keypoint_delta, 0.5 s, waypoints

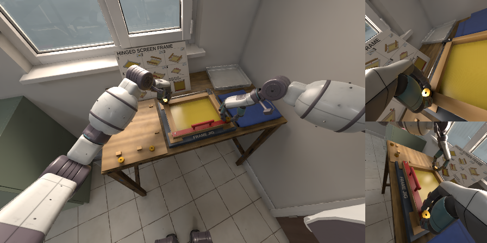R 243 562 437, 1 100 -1, -90 1 43, 19, tips 21 39 153, 34 78 155, 9 77 155. L -105 564 572, -1 100 1, -46 0 -89, 18, tips 22 -39 153, 34 -77 155, 9 -77 154. Base. Head -8 54. Camera 642, 0 80 59, 100 0 0

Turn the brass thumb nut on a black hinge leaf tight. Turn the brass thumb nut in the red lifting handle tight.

R501501498472500497521500506t501505499i499497499m500495498 L498501501500500522508499474t499497499i499503499m500502499 B500500500 E500500
